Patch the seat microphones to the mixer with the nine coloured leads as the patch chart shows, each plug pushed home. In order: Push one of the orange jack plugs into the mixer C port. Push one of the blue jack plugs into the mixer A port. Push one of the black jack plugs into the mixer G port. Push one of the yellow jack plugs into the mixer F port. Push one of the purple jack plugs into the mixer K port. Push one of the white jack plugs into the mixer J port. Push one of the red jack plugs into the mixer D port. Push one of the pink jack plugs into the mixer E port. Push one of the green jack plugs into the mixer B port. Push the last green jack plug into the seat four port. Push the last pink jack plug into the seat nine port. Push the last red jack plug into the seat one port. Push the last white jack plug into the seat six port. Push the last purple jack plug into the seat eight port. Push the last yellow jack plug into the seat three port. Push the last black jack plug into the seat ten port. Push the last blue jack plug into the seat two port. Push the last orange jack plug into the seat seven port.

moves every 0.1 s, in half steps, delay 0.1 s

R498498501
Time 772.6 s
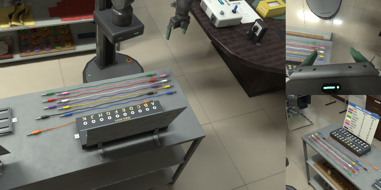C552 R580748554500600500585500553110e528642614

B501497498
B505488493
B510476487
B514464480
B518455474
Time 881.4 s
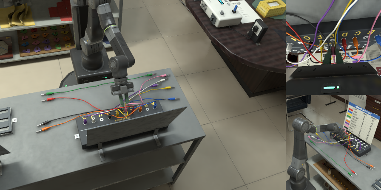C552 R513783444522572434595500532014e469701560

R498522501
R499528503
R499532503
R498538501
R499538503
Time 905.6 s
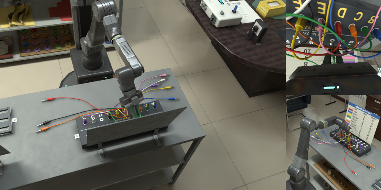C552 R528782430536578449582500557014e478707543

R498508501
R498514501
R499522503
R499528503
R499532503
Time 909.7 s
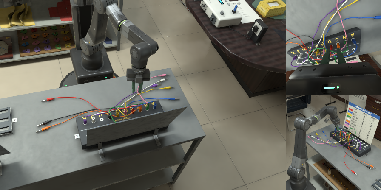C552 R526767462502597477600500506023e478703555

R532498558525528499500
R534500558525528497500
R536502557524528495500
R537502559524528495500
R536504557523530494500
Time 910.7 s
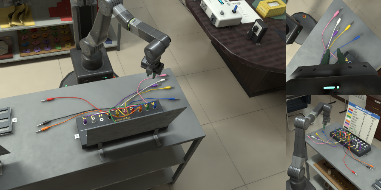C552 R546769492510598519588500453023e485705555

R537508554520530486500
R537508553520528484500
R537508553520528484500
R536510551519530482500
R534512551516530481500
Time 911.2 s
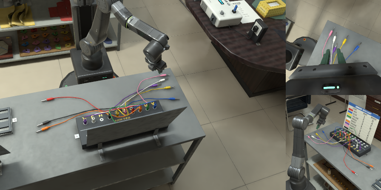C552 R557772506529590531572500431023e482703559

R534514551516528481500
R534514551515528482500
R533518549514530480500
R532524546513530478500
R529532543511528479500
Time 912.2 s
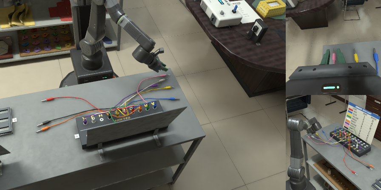C552 R572790526574564522529500404023e473699569

R497532499
R498516501
hold
hold
hold
R496514501
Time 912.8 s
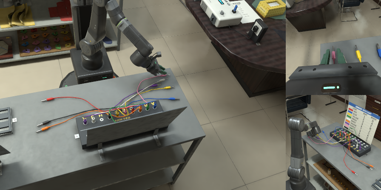C552 R572795526576562520525500403023e475700567

R494530502
R496534501
R498528501
R498522501
R498514501
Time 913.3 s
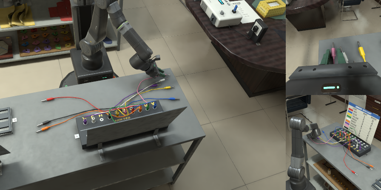C552 R571803526576562520525500403023e478701564

R498508501
R498502501
hold
R498498501500500500477
hold
hold
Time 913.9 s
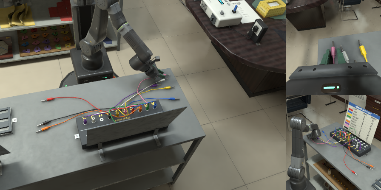C552 R571804526576562520525500403023e479702563

hold
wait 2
R498480501
R496460500
R491442499500496504500
R489432500497492510500
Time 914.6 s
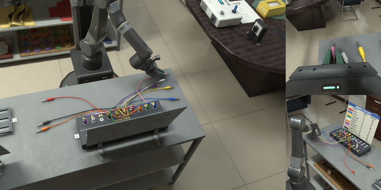C552 R571800526576562520525500403014e477701565

R487418500495486517500
R482408498493480522500
R471404490489478523500
R457408482489478523500
R441420468489476523500
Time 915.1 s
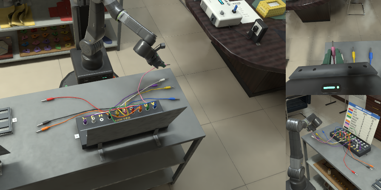C552 R566778525562574526539500408014e469698572

R429434458488476524500
R417450450488476524500
R411462444485476523500
R407474440485476523500
R407480439485476523500
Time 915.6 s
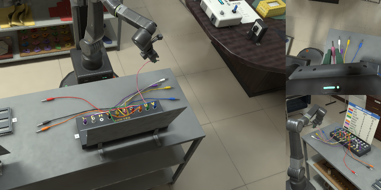C552 R547762513539588527557499418013e467698571

R406486437482476521500
R404490437482476520500
R404492437482476520500
R405494435479476518500
R407496432479476518500
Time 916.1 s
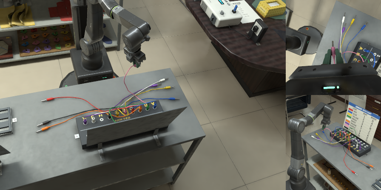C552 R522757497516597518573500432013e467699568

R408496432478476517500
R412498428478476515500
R413496426478476515500
R416496422478476515500
R420496417475476513500
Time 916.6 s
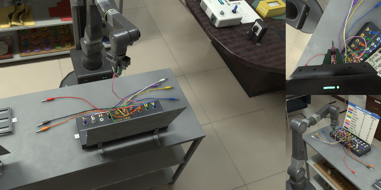C552 R497756478500600500586500449013e465699565

R427496412474476512500
R434496407474476510500
R450498399474476510500
R467500393474476510500
R486502388473476508500
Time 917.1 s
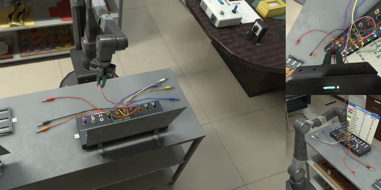C552 R479754454492597477595500468013e465700558

R500500385472476506500
R506502385472476504500
R507508386472476504500
R507530399473478502500
R508554418474478499500
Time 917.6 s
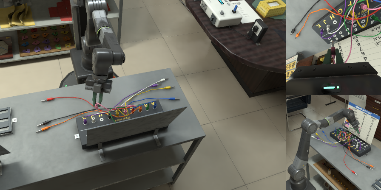C552 R478754424494588454599501489013e468706542

R505574451477480500500
R501586480479482501500
R499582498
R498570507495496498500
R497554510
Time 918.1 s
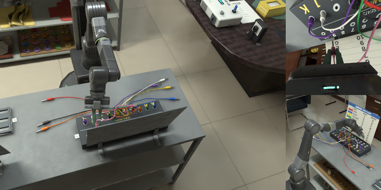C552 R479773412502578438600501504013e468708538

R497538510
R498520507
hold
hold
hold
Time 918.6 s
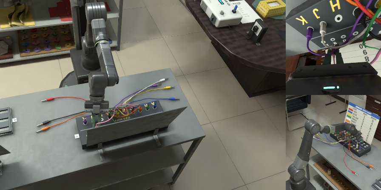C552 R478782413503578438600500504013e468708537

R501502504
R501506504
R501508504
R499508503
R499514503
R499522503
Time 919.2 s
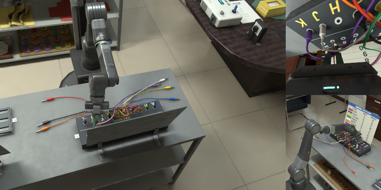C552 R479783414503578438600500504013e468708537

R501528502
R501532502
R501538502
R499540503
R500532500
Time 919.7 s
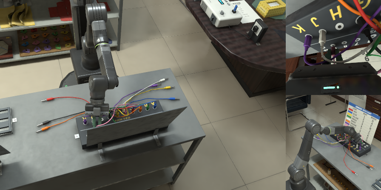C552 R479789414503577436600500504014e468709536

R501516502
R501508502
R501498502
R501496502
hold
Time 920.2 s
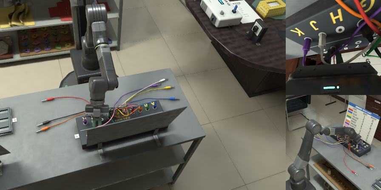C552 R479790414503578437600500504013e469709535

hold
R501494502500500500510
R501494502500500500509
hold
hold
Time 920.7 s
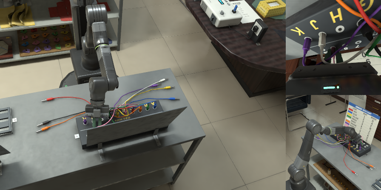C552 R479790413502578438600500504013e469710535

hold
R499500503
hold
hold
hold
R499484515
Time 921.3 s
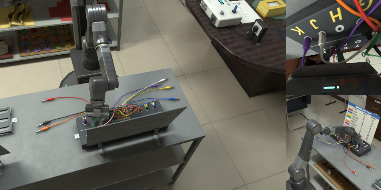C552 R479790413503578438600500504022e469709535

R497468527502498499500
R494456536509490501500
R491456538516480503500
R489454540520474503500
R486456542523472504500
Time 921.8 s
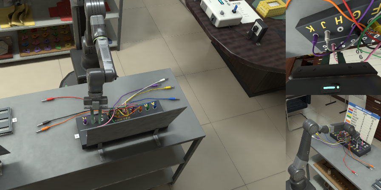C552 R477781421508583445599501514022e466706541

R484458542524470506500
R481462541524470506500
R477464543524472508500
R473466542525472510500
R466472540523472511500
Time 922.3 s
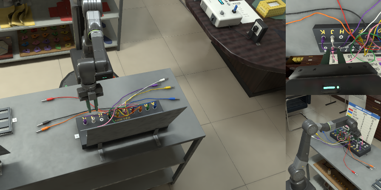C552 R472771432514593467592500540022e462705544

R459482539521472511500
R454488538520472514500
R453492534520470514500
R452496533521470516500
R450498531519472516500
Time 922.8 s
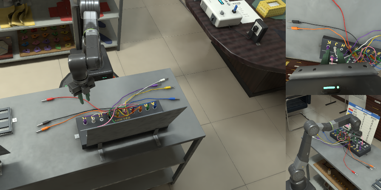C552 R461767442509599489577500564022e460705542

R450500531517472517500
R449502530516472520500
R450504527516472520500
R450504527516472520500
R450506527514472520500
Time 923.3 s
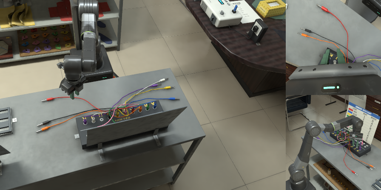C552 R447768449493600505558500582022e459707539

R450506527512472521500
R450506525510472522500
R451508524508472522500
R451510524507470525500
R451508524507470525500
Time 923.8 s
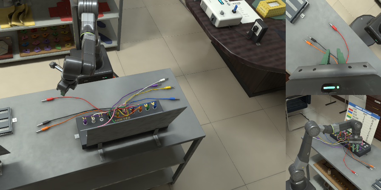C552 R434770456472595510534500594022e458706540

R451510524506472523500
R453512524505472524500
R453514524503472525500
R455516523501472525500
R456518525500472523500
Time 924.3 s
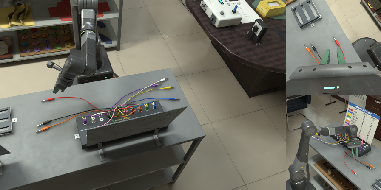C552 R421774461449586504508500600022e457703547

R458522524498470524500
R459528522498472524500
R464534518496472525500
R474542512495472525500
R486548509494472524500
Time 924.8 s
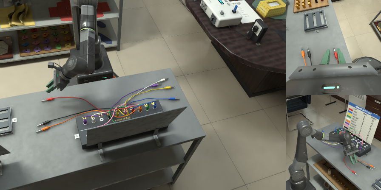C552 R410782467432572487481500598022e456700556

R496552506494474519500
R499550503495480515500
R501542502496490508500
R501530502
R501516502
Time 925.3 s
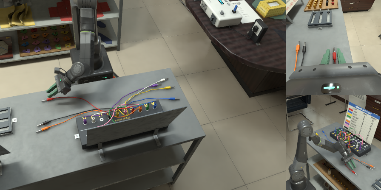C552 R409794467426562472464500593022e456701554

hold
hold
hold
R501514502500498500500
R502528506
R501532504
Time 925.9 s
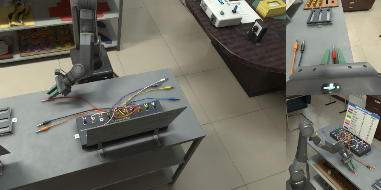C552 R409798468427562472464500593022e456701553

R501528502
R501522502
R501516502
hold
hold
